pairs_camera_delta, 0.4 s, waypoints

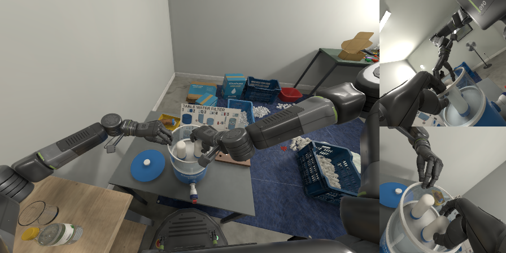R 39 79 546, -11 52 85, -57 -74 37, 45, tips 15 17 124, 24 77 126, 7 77 125, -10 40 66, -21 39 59. L -91 67 538, 64 52 57, -77 39 50, 1, tips 15 -37 124, 24 -54 125, 6 -53 125, -10 -43 56, -22 -42 51. Base. Head -4 46. Camera 697, 0 -66 -76

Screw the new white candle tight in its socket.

R: position x=+0 y=-3 z=+0 rotation rx=+0.5 ry=-8.5 rz=-8.3 grip=+1 thumb thumb_x=+0 thumb_y=+0 thumb_z=+0 index index_x=+0 index_y=+0 index_z=+0 ring ring_x=+0 ring_y=+0 ring_z=+0 little little_x=+0 little_y=+0 little_z=+0 | L: rotation rx=+0.3 ry=+0.0 rz=-0.5 grip=-1 thumb thumb_x=+1 thumb_y=-15 thumb_z=-6 index index_x=-2 index_y=+8 index_z=-4 middle middle_x=-1 middle_y=+6 middle_z=-3 ring ring_x=+0 ring_y=+0 ring_z=+0 little little_x=+0 little_y=+0 little_z=+0 | base forward=+0 left=+0 turn_left=+0.0
